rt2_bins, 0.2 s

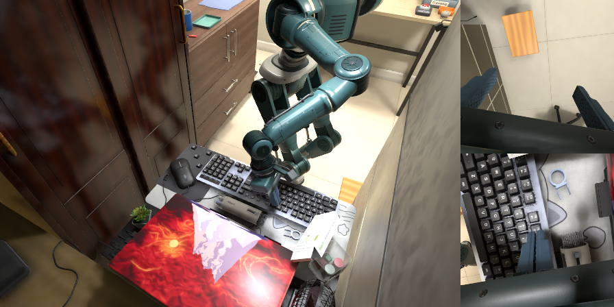R 352 -577 56, 32 12 -94, 34 -94 -1, 1. L 432 279 189, 0 0 -100, 0 100 0, 110. Base. Camera 615 -993 753, -51 46 -72, 67 74 0

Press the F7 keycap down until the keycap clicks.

0 128 128 128 128 128 128 254 128 128 128 128 128 128 0 128 128 128
